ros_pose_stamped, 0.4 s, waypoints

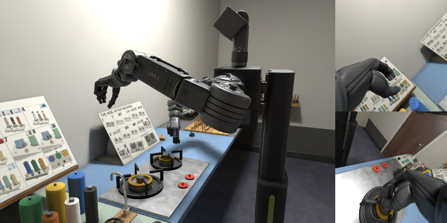R 347 -77 140, 0 1 -100, -24 97 1, 29, tips 15 17 104, 20 59 105, 6 59 105, -8 35 47, -18 35 43. L 440 380 406, 34 -9 -94, -91 24 -35, 22, tips 13 -22 104, 20 -56 105, 5 -56 105, -8 -34 55, -18 -33 50. Base. Camera -47 1081 555, 35 -91 -21, -93 -36 0
right_pose: {position: {x: 0.3470, y: -0.0771, z: 0.1403}, orientation: {x: 0.122, y: -0.993, z: -0.007, w: 0.001}}
right_gripper: {position: 0.0289}
right_thumb: {thumb_x: 0.0155, thumb_y: 0.0173, thumb_z: 0.1043}
right_index: {index_x: 0.0200, index_y: 0.0590, index_z: 0.1051}
right_middle: {middle_x: 0.0056, middle_y: 0.0586, middle_z: 0.1051}
right_ring: {ring_x: -0.0082, ring_y: 0.0354, ring_z: 0.0469}
right_little: {little_x: -0.0184, little_y: 0.0348, little_z: 0.0427}
left_pose: {position: {x: 0.4397, y: 0.3803, z: 0.4061}, orientation: {x: -0.599, y: 0.781, z: -0.139, w: 0.110}}
left_gripper: {position: 0.0217}
left_thumb: {thumb_x: 0.0126, thumb_y: -0.0221, thumb_z: 0.1044}
left_index: {index_x: 0.0197, index_y: -0.0564, index_z: 0.1054}
left_middle: {middle_x: 0.0052, middle_y: -0.0563, middle_z: 0.1054}
left_ring: {ring_x: -0.0085, ring_y: -0.0337, ring_z: 0.0550}
left_little: {little_x: -0.0181, little_y: -0.0329, little_z: 0.0496}
base: {forward: 0.0000, left: 0.0000, turn_left: 0.000}

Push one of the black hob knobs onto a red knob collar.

right_pose: {position: {x: 0.3087, y: 0.0003, z: 0.1347}, orientation: {x: 0.291, y: -0.957, z: -0.012, w: 0.001}}
right_gripper: {position: 0.0146}
right_thumb: {thumb_x: 0.0164, thumb_y: 0.0384, thumb_z: 0.0983}
right_index: {index_x: 0.0189, index_y: 0.0484, index_z: 0.1023}
right_middle: {middle_x: 0.0052, middle_y: 0.0473, middle_z: 0.1012}
right_ring: {ring_x: -0.0082, ring_y: 0.0362, ring_z: 0.0469}
right_little: {little_x: -0.0181, little_y: 0.0348, little_z: 0.0426}
left_pose: {position: {x: 0.4395, y: 0.3802, z: 0.4060}, orientation: {x: -0.601, y: 0.779, z: -0.141, w: 0.109}}
left_gripper: {position: 0.0221}
left_thumb: {thumb_x: 0.0121, thumb_y: -0.0214, thumb_z: 0.1044}
left_middle: {middle_x: 0.0055, middle_y: -0.0566, middle_z: 0.1047}
left_ring: {ring_x: -0.0085, ring_y: -0.0336, ring_z: 0.0547}
left_little: {little_x: -0.0179, little_y: -0.0329, little_z: 0.0497}
base: {forward: -0.0002, left: -0.0001, turn_left: 0.001}
